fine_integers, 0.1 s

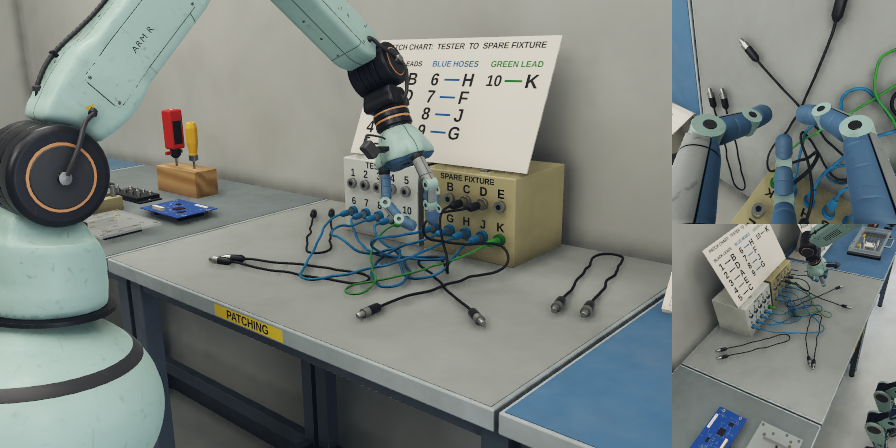R 495 -156 125, -8 -44 -90, 35 83 -44, 27, tips 0 -22 147, 19 11 147, -19 11 147. Base. Camera -370 -846 415, 67 69 -26, 71 -70 -4
49525,-15575,12481,5728,29999,-7180,2727,0,-2160,14675,1858,1094,14666,-1889,1075,14664,0,0,0

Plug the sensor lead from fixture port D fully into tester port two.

48309,-15751,11707,10825,30016,-8030,2739,0,-2158,14679,1895,1074,14659,-1865,1071,14655,17,-2,1
